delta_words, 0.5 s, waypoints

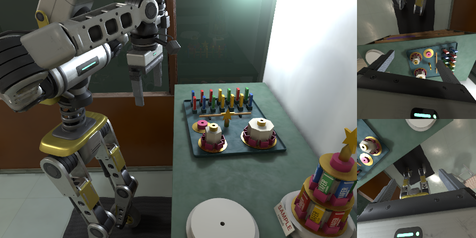R -87 305 608, 0 100 0, -32 0 -95, 110. L -82 276 885, 0 100 0, 32 0 95, 110. Base. Camera 1525, -1 55 84, 100 2 0

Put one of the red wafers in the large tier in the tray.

R left 1 L left 1 B544497415
